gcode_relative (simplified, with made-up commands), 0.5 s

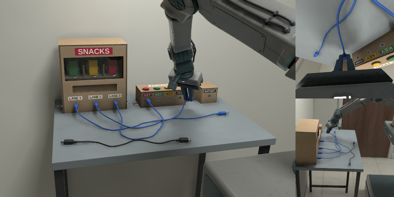R 709 20 58, 36 -34 -87, 69 73 0, 12. Camera -286 460 441, 90 -26 -34, -26 -96 3

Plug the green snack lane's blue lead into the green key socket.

G91 G1 X1.1 Y83.0 Z0.8 A0.1 B0.0 C31.0 S0.0
